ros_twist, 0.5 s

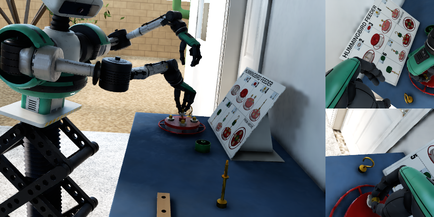R 476 281 78, 3 4 -100, 58 81 5, 7, tips 15 34 124, 24 55 125, 6 56 126, -10 43 56, -22 42 51. L 465 383 264, 1 0 -100, -94 35 -1, 34, tips 15 -22 125, 23 -71 126, 6 -72 126, -10 -40 66, -21 -39 60. Base. Camera 729 -1071 463, -24 93 -27, 96 26 7

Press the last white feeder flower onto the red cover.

right_twist: {linear: {x: 0.000, y: 0.002, z: -0.021}, angular: {x: 0.00, y: -0.01, z: 0.00}}
right_gripper: {position: 0.000}
right_thumb: {thumb_x: 0.000, thumb_y: 0.000, thumb_z: 0.000}
right_index: {index_x: 0.000, index_y: 0.000, index_z: 0.000}
right_middle: {middle_x: 0.000, middle_y: 0.000, middle_z: 0.000}
right_ring: {ring_x: 0.000, ring_y: 0.000, ring_z: 0.000}
right_little: {little_x: 0.000, little_y: 0.000, little_z: 0.000}
left_twist: {linear: {x: 0.000, y: 0.000, z: 0.000}, angular: {x: 0.00, y: 0.00, z: 0.00}}
left_gripper: {position: 0.034}
left_thumb: {thumb_x: 0.000, thumb_y: 0.000, thumb_z: 0.000}
left_index: {index_x: 0.000, index_y: 0.000, index_z: 0.000}
left_middle: {middle_x: 0.000, middle_y: 0.000, middle_z: 0.000}
left_ring: {ring_x: 0.000, ring_y: 0.000, ring_z: 0.000}
left_little: {little_x: 0.000, little_y: 0.000, little_z: 0.000}
cmd_vel: {linear: {x: 0.000, y: 0.000}, angular: {z: 0.000}}
